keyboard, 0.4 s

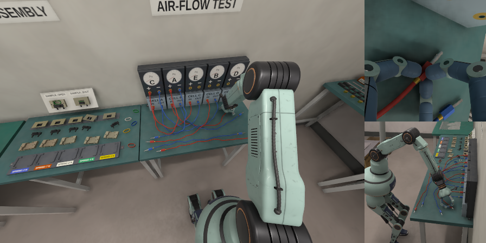R 347 682 617, 33 79 52, 94 -30 -14, 10, tips 0 -14 132, 8 5 131, -12 9 132. Base. Head -10 54. Camera 692, 0 81 59, 100 0 0

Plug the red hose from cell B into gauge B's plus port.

> r9 x10 index 3 2 2 middle -1 0 0
